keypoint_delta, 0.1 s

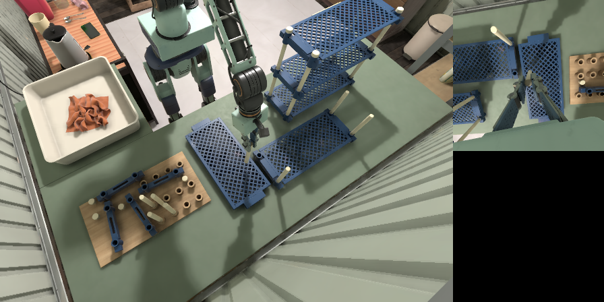R 95 715 348, 11 99 -13, -76 0 -65, 15. Base. Camera 1738, 1 91 41, 100 -1 0

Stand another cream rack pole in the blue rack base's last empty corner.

R541505529489499490512499508 B500500500
